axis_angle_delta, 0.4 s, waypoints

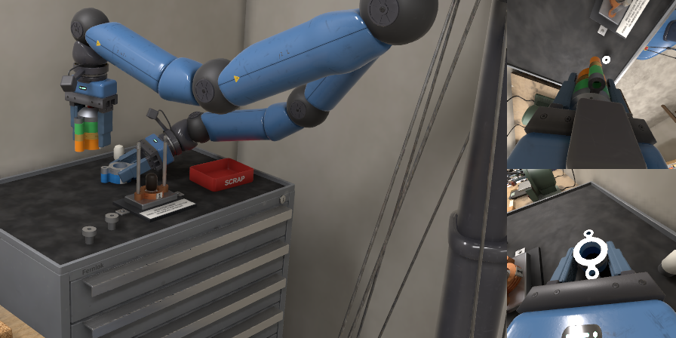R 702 -262 28, 70 58 -42, 64 -77 1, 54. L 667 -16 192, 0 -1 -100, -96 27 0, 55. Base. Camera 46 1407 705, 18 -92 -35, -97 -22 6

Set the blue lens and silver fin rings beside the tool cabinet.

right position: -0.1 0.0 -0.5; rotation: -0.63 0.76 -0.16 0.1; gripper: 7.2
left position: -0.1 0.0 0.1; gripper: 4.5
base: 0.0 0.0 0.0
